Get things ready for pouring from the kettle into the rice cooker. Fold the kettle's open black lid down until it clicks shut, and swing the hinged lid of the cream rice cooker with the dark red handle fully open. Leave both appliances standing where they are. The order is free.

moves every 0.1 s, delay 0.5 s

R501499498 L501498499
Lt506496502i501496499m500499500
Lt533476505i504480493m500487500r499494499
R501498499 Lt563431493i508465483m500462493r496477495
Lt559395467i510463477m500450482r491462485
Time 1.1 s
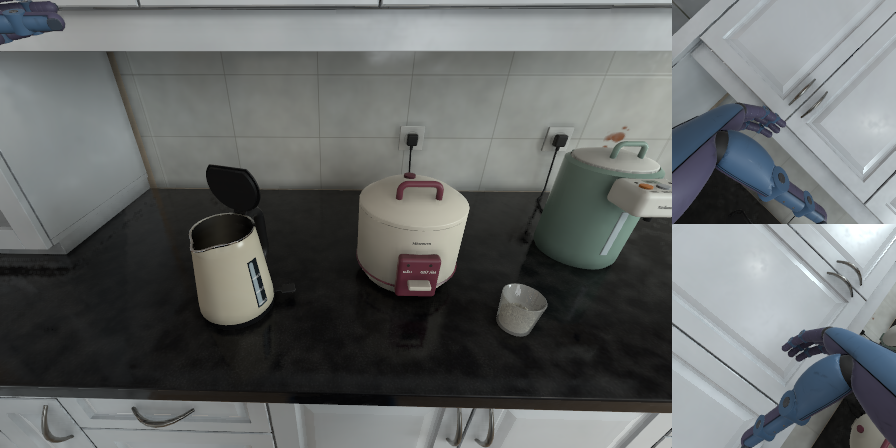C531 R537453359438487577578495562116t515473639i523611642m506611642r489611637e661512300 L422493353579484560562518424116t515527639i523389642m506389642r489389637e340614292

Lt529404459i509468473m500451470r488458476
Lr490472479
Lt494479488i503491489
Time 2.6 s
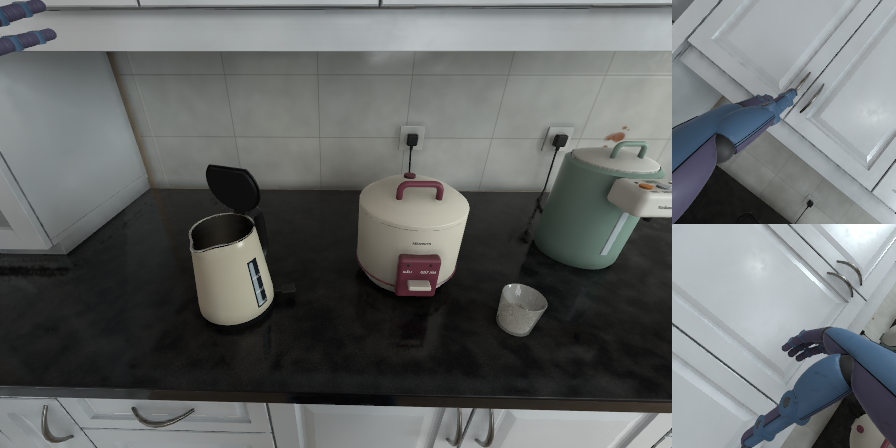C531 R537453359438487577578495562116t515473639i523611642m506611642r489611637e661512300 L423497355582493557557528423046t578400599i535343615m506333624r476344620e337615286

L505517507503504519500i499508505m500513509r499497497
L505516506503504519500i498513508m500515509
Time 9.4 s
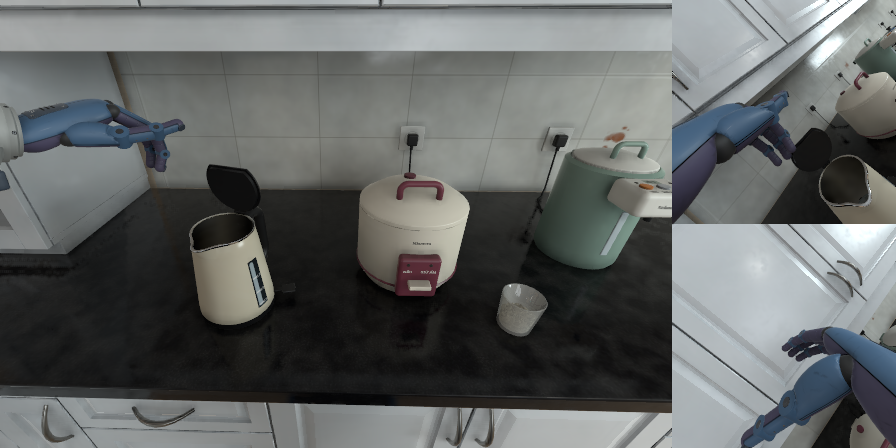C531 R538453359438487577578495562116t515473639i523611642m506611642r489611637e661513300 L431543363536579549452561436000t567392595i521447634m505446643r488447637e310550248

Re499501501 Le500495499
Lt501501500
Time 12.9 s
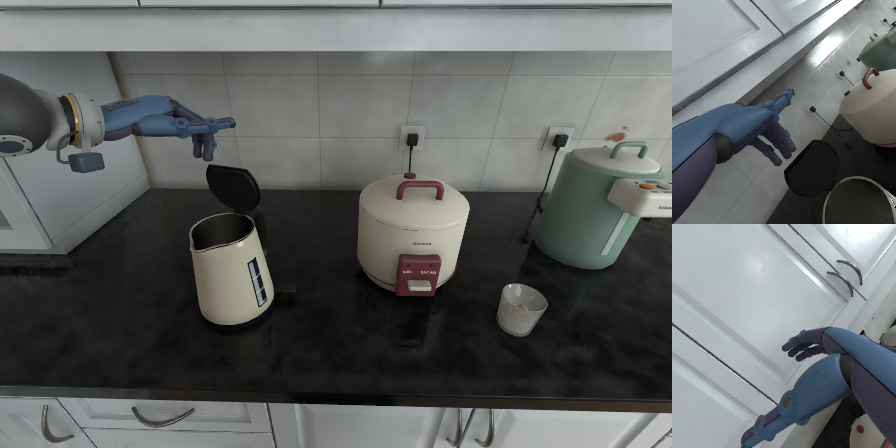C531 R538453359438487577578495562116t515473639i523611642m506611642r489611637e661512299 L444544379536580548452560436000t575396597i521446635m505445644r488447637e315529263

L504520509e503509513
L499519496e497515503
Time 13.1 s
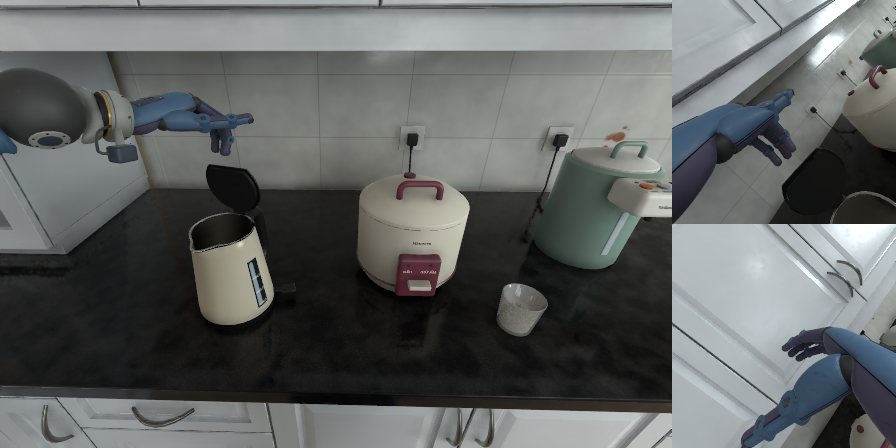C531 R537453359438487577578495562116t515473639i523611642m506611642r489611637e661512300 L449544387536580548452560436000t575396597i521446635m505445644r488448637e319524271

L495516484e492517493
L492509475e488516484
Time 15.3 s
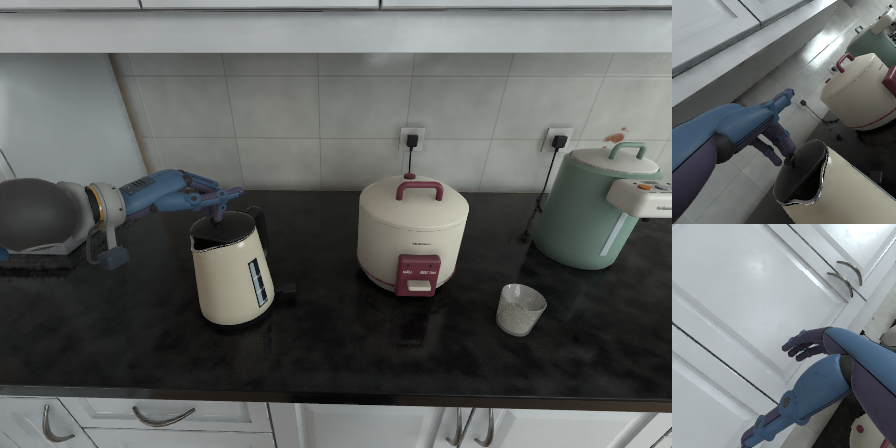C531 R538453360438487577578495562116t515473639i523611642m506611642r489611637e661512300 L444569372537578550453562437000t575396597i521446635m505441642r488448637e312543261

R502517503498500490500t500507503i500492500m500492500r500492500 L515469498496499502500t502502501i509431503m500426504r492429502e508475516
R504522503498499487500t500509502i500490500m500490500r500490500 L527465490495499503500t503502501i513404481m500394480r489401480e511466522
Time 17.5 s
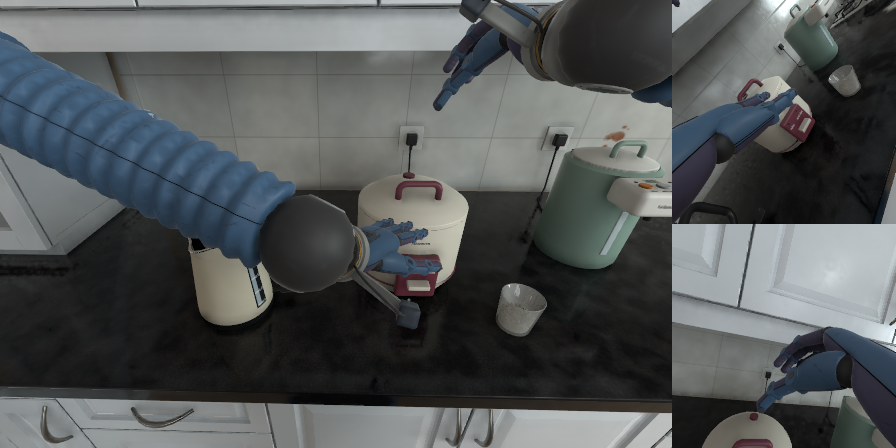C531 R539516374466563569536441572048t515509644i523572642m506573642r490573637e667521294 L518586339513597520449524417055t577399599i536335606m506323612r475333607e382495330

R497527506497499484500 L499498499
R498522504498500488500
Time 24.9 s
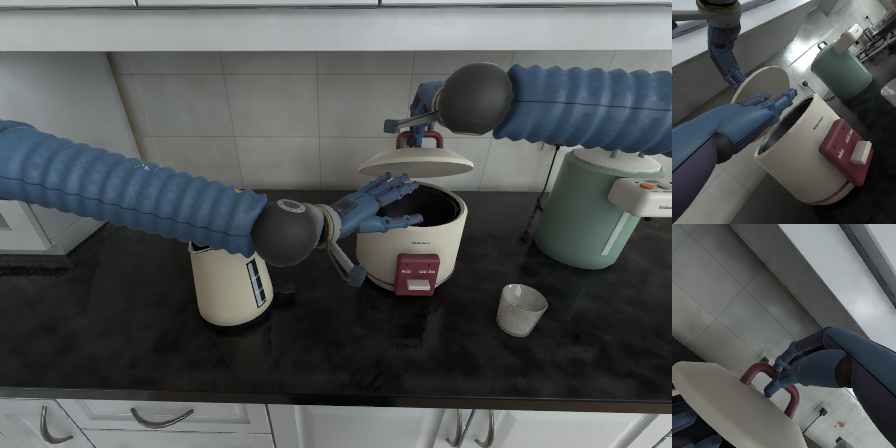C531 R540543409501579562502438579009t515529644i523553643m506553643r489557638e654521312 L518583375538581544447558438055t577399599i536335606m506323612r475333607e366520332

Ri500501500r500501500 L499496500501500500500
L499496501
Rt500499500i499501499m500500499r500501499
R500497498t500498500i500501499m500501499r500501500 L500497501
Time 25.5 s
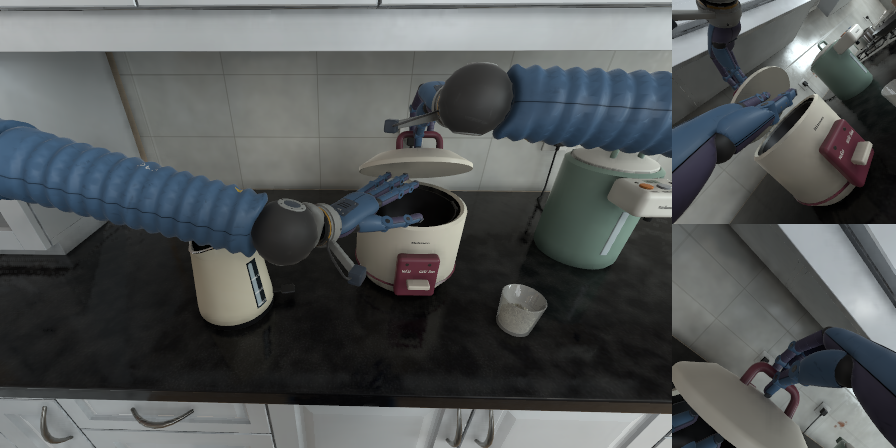C531 R540543410501579562502438579010t515528644i523554643m506554643r489557639e654521312 L518583375538581544447558438055t577399599i536335606m506323612r475333607e366520332

R500480466i500507500m500507500r500503499
R503479461t500498500i500502500m500502500
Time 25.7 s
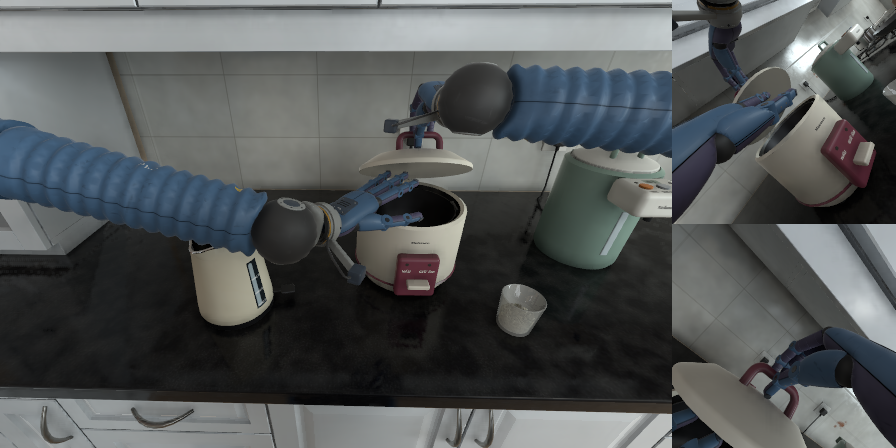C531 R540543410501579562502438579012t515528644i523554643m506555643r489558638e654521312 L518582376538581545447559439055t577399599i536335606m506323612r475333607e366520332

R508484455t500502500
R513490451500500500500e519496474 L499497501r500499498
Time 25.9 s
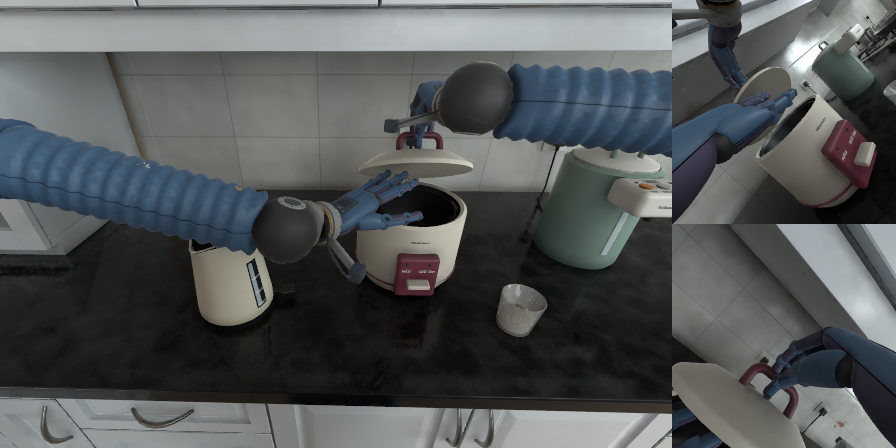C531 R540543409501579562502438579015t515526644i523556643m506556643r489559638e654521312 L518582376538581545447559439055t577399599i536335606m506323612r475333607e366520332

R518493450 L501488508501500499500
R523494453 L502477517e502491498
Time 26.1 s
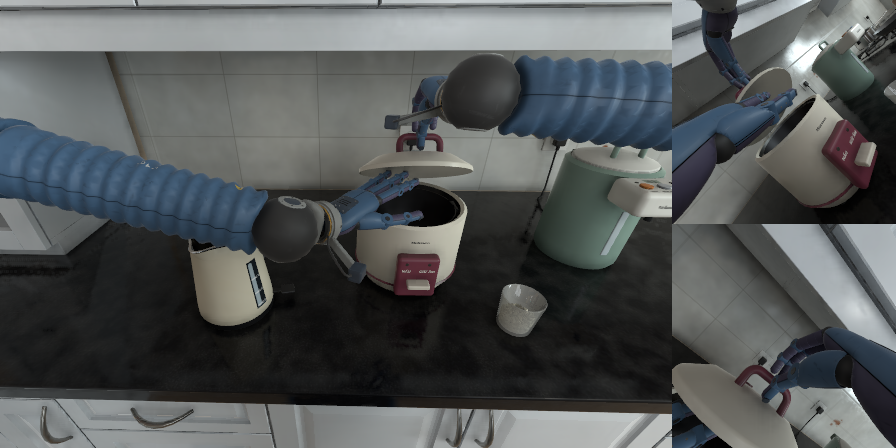C531 R540539404502579562502438579026t515520645i523561642m506562642r489563638e655520310 L518582376538581545447559439055t577399599i536335606m506323612r475334608e367520332

R532495460 L503469527501500499500r498496493e504485497
R541496469r500499500 L503467535502500499500m499499498r498495491e505482497
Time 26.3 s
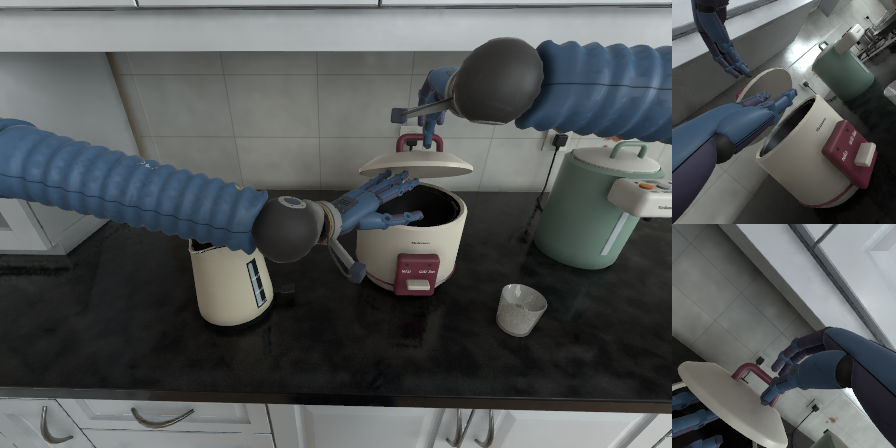C531 R541536395502578562502438578028t515519645i523562642m506563642r489563637e657518307 L518582376538581545447559439055t577399599i536335606m506323612r475334608e367520332

R548497481 L504470540502500498500r498494489e508487500
R550498491 L504473544r497493488
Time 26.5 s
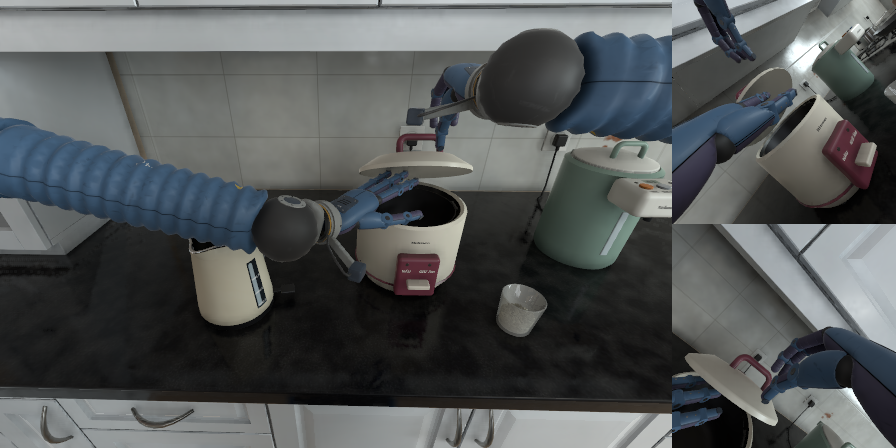C531 R544534385502578562502438578026t515521645i523562642m506562642r489563637e661517302 L518581377538581545447559439055t577399599i536335606m506323612r476335610e366520332

R550499497 L504479546501501498500r498492487
R546499498 L503483545r498493487e513500508
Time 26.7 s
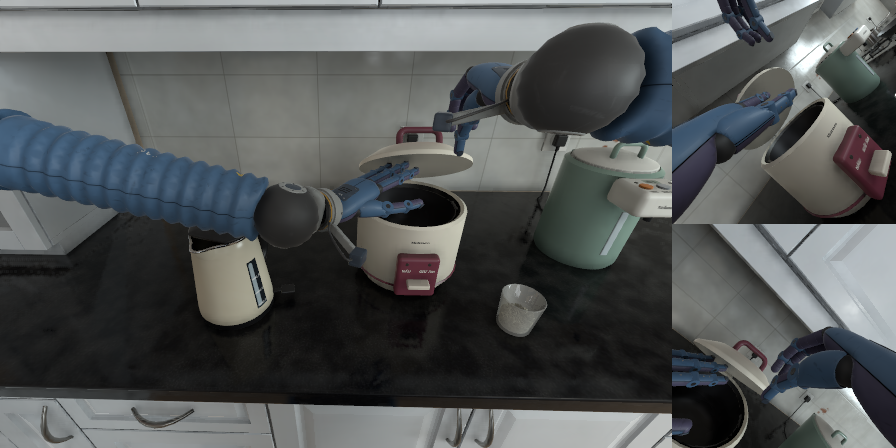C531 R550533376502578562502438578026t515521645i523562642m506562642r489563637e666518295 L519576381539580545447560439054t577399599i536335606m507324613r476337612e367518332

R536498498 L502489542501500499500r498493487e513501509
R525497498 L502492537502500499500r498494488e514503510
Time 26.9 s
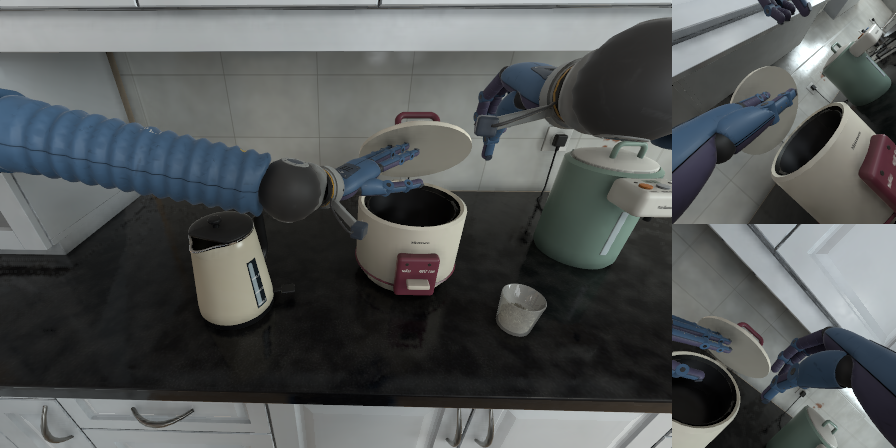C531 R559533370502578562502438578026t515521645i523562642m506562642r489562637e673521285 L520570389540579546448561440055t577399599i536335606m506323612r476337612e368514331

R512498499 L501496529r498495489e512507510
L500498522501500499500e509507508
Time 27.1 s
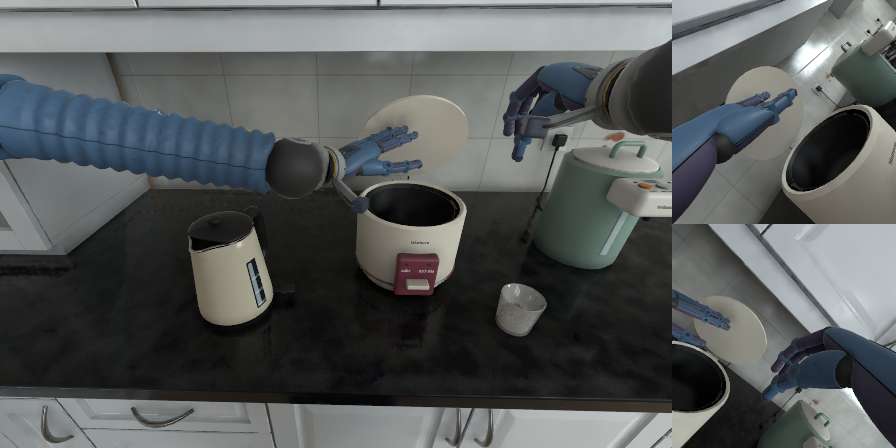C531 R570533369502578562502438578026t515521645i523562642m506562642r489562637e679527274 L521565399540579547448562441055t577399599i536335606m506323612r475334609e369511331

L500499516r499498494e508506507
L500500513r499498494e506506506
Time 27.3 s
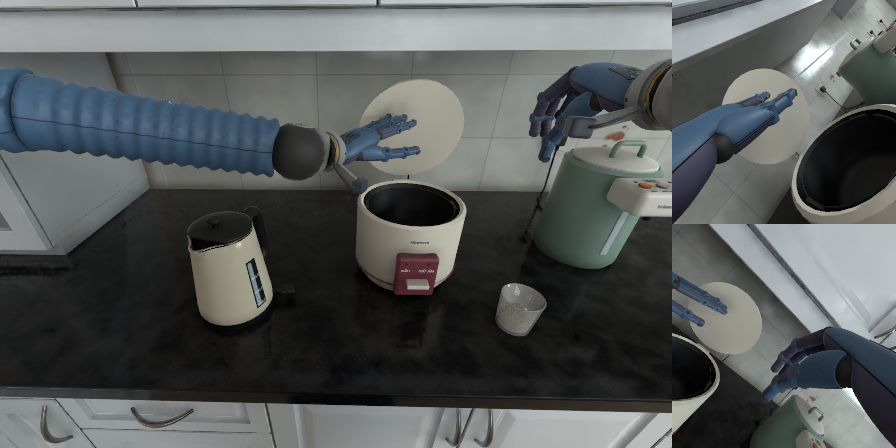C531 R579533369502579562502438579026t515521645i523562642m506562642r489562637e684533265 L522562408542578547448563442055t577399599i536335606m506323611r475331604e371511332

L500499510500500499500r499499495e505505505
R499498498 L500500510e506504505
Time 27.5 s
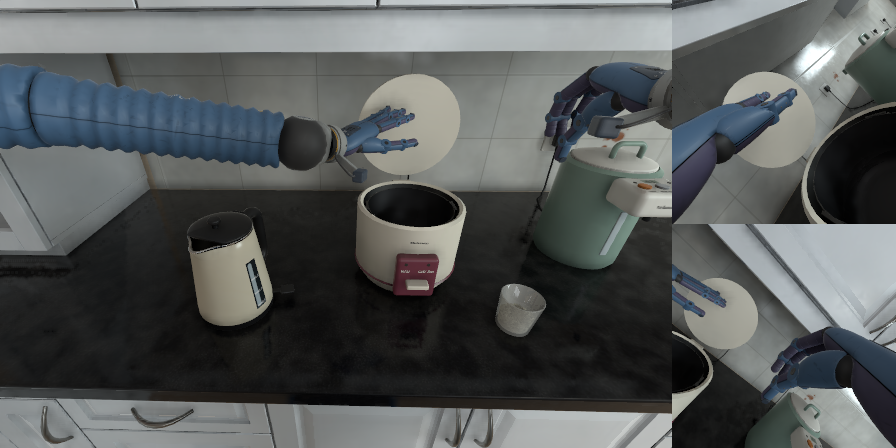C531 R584533369502579562502438578026t515521645i523562642m506562642r489562637e686536259 L522561416542577548448564442055t577399599i536335606m506323611r474329601e373511334

Lr500500497
Lr500499498
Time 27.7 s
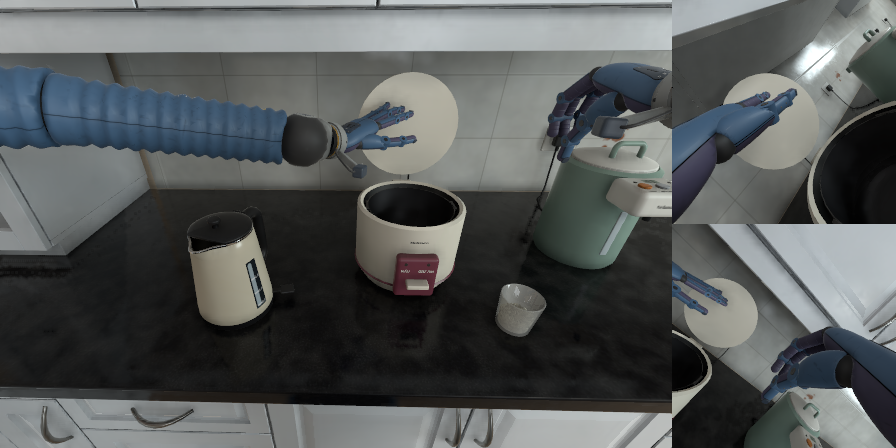C531 R584533369502579562502438579026t515521645i523562642m506562642r489562637e686537258 L522561420542577548449564443055t577399599i536335606m506323611r474328599e375512335

L499498499r500501502
Lr501503507
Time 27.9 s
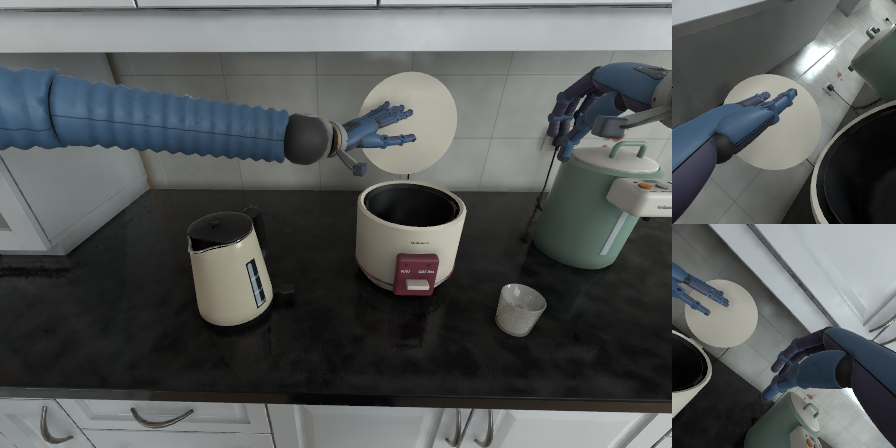C531 R584533369502579562502438579026t515521645i523562642m506562642r489562637e687537258 L523561423543577548449564443055t577399599i536335606m506323611r474328599e376513336

hold
Rt500496500i500504500m500504500r500505500 L495498495r500504508
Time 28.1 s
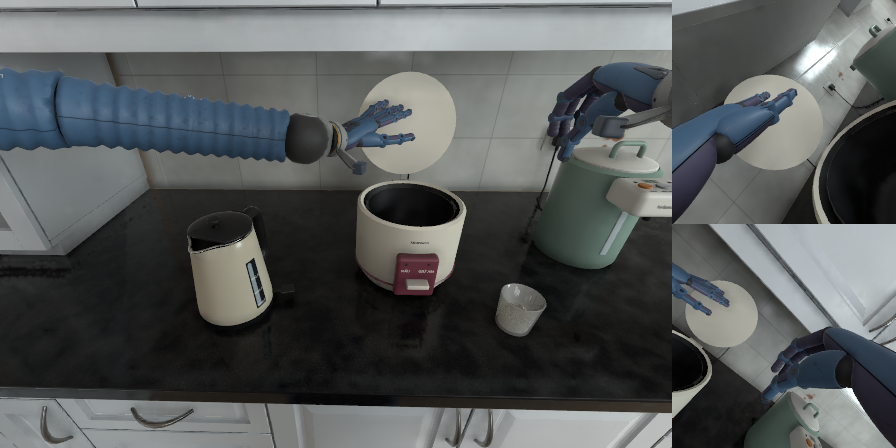C531 R584533369502579562502438579026t515521645i523562642m506562642r489562637e687537258 L523562425543577548449564443055t577399599i536335606m506323611r474327595e377513337

Rt500493500i500507500m500507500r500508500 L488497487r500506510
Rt500490499i500510500m500510500r500511500 L480496477r500504507
Rt500489499i500511500m500511500r500511500 L472495467r500502503e472499482
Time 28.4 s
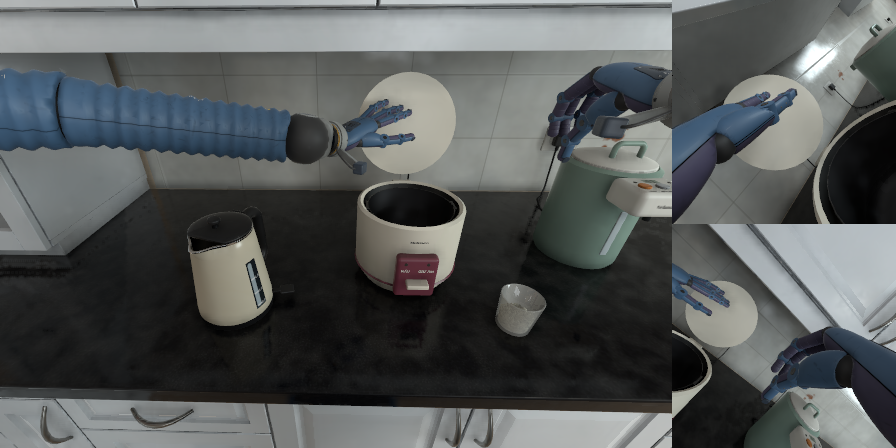C531 R584533369502579562502438579026t515521645i523562642m506562642r489562637e686537258 L523562425543576548449564443055t577399599i536335606m506323611r474327595e377514337

Rt500488499i500511500m500511500r500511500 L467495461e465498476
Rt500488498i500511500m500511500r500511500 L465494459500501500500e465497473
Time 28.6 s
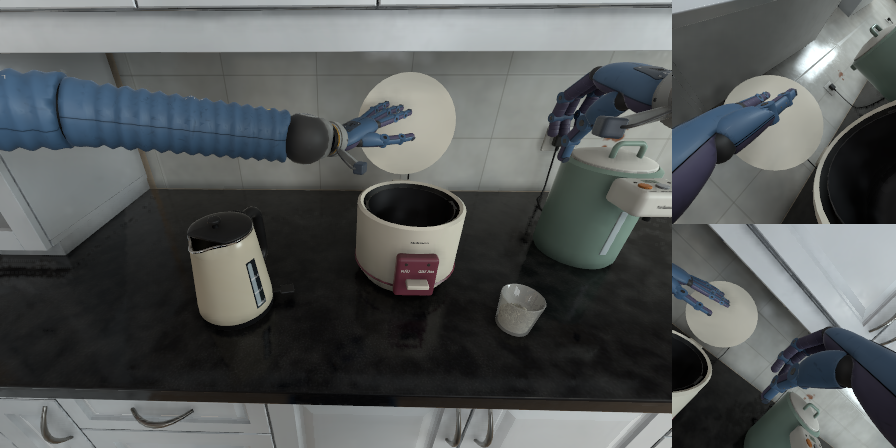C531 R584533369502579562502438579026t515521645i523562642m506562642r489562637e686537258 L523562425543576548449565443055t577399599i536335606m506323611r475329600e377514337

Rt500488498i500511500m500511500r500510500 L466495460
Rt500489498i500511500m500511500r500511500 L468495463
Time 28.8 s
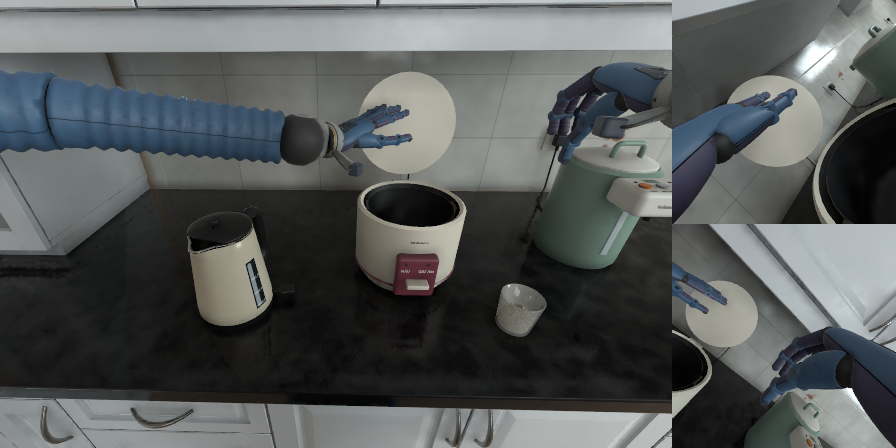C531 R584533369502579562502438579035t515516645i523567642m506567642r489568637e686537258 L520562422543576548449564443055t577399599i536335606m506323611r475332606e375514335

Rt500488499i500511500m500511500r500511500 L473497468
Rt500490501i500511500m500511500r500511500 L480497476
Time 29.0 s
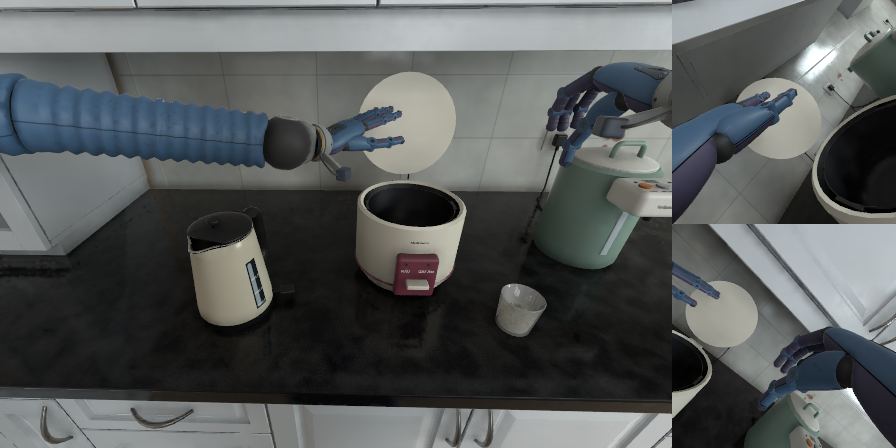C531 R584533369502579562502438579049t515510644i523574642m506574642r489575637e686537258 L514561415543576548449565443055t577399599i536335606m506323611r475335609e368514331

Rt500489500i500511500m500511500r500510500 L487498485e490497488
Rt500488499i500510500m500510500r500510500 L494498493
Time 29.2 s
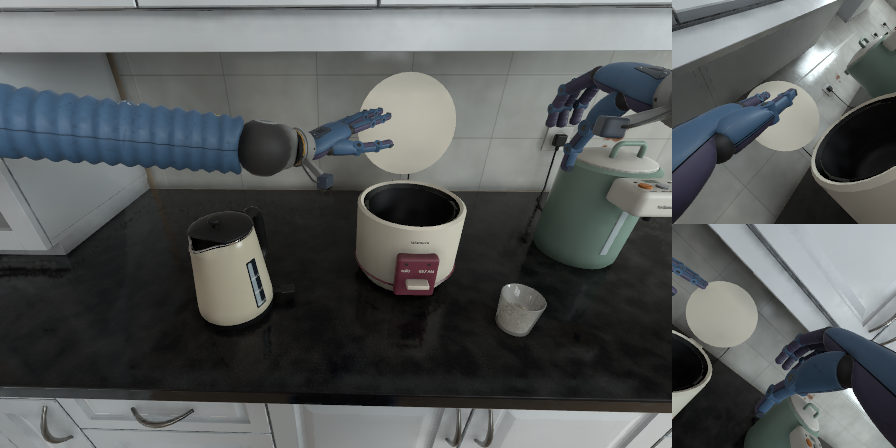C531 R584533369502579562502438578063t515503643i523581642m506581642r489582637e687537258 L507560406543576548449565444055t577399599i536335606m506323611r475335609e361513326

Rt500488497i500510500m500510500r500511500
Rt501489496i500510500m500510500r500511500
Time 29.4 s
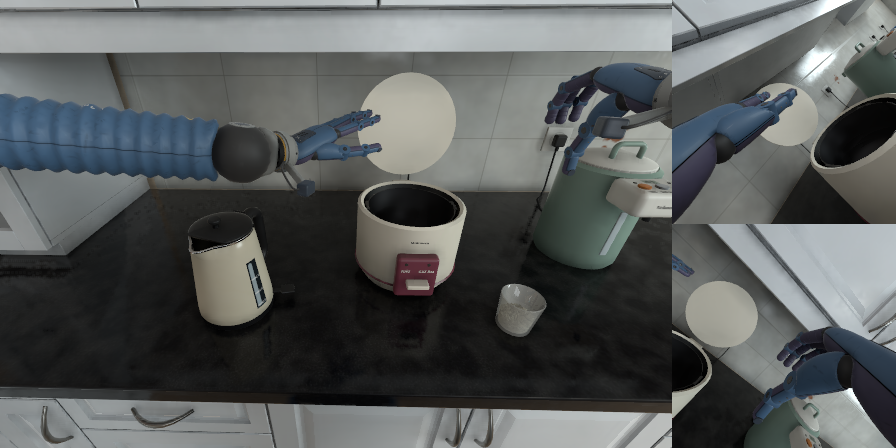C531 R584533369502579562502438578078t515496642i523588642m506588642r489589637e687537258 L501559399543576548449565443055t577399599i536335606m506323611r475335609e353514320

L499499499
hold
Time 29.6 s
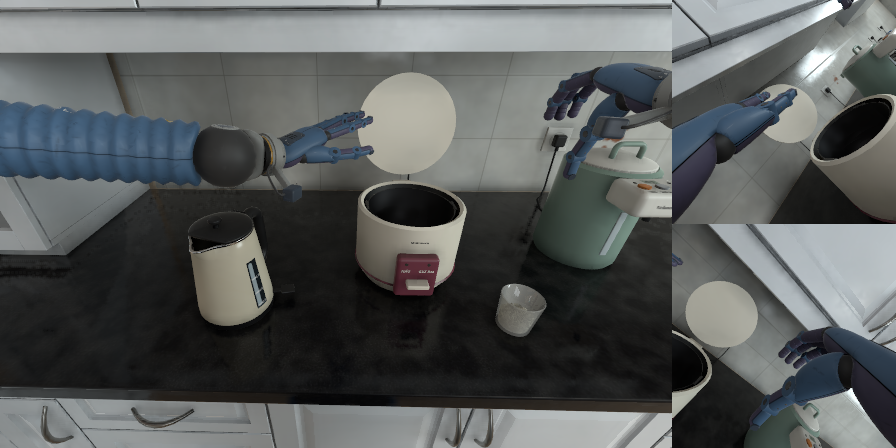C531 R584533369502579562502438578091t515490643i523595642m506595642r489596638e687537258 L498559395543576548449565444055t577399599i536335606m506323611r475335609e349514315

Ri500501500
hold
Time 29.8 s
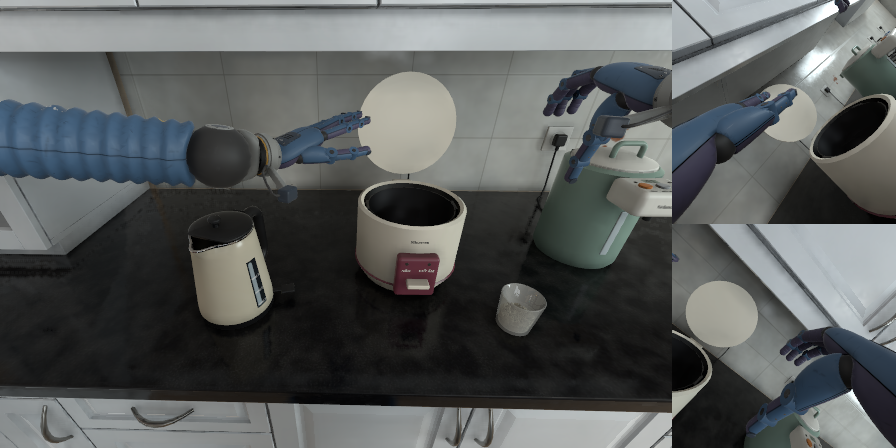C531 R584533369502579562502438579105t515482642i523602642m506602642r489602638e687537258 L497559394543576548449565443055t577399599i536335606m506323611r475335609e348513313

hold
hold
